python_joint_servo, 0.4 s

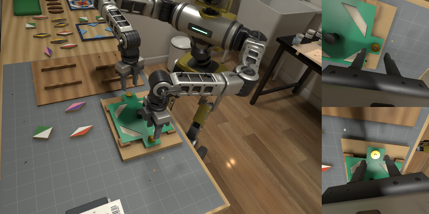R joints 104 35 -103 103 101 -83 167, 434 -122 101, 0 0 -100, -98 19 0, 48. L joints 91 15 -85 58 88 -94 -167, 567 97 100, 0 0 -100, 50 87 0, 48. Torso joints 369. Base. Camera 1027 354 725, -64 -34 -69, -56 82 12
right.servo_j([1.821, 0.606, -1.796, 1.790, 1.755, -1.446, 2.913])
right.gripper.move(0.048)
left.servo_j([1.580, 0.258, -1.484, 1.011, 1.530, -1.648, -2.913])
left.gripper.move(0.048)
torso.move(0.369)
base.move(0.000, 0.000, 0.000)

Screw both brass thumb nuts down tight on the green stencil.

right.servo_j([1.877, 0.605, -1.750, 1.770, 1.818, -1.520, 2.901])
left.servo_j([1.651, 0.245, -1.484, 0.983, 1.576, -1.701, -2.924])
